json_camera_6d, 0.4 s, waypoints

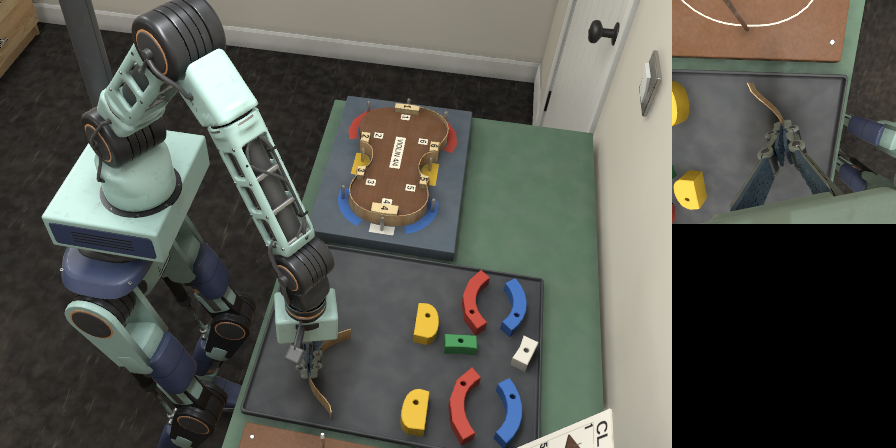R -47 245 1257, 0 67 75, -100 7 -6, 1. Base. Camera 1150, 0 -66 -75
{"arm": {"position": [-0.047, 0.245, 1.257], "rotation": [0.092, 0.743, -0.663, -0.996, 0.067, -0.063], "gripper": 0.001}, "base": [0.000, 0.000, 0.000]}

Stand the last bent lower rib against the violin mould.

{"arm": {"position": [-0.042, 0.180, 1.227], "rotation": [0.064, 0.743, -0.666, -0.998, 0.048, -0.042], "gripper": 0.000}, "base": [0.000, 0.000, 0.000]}
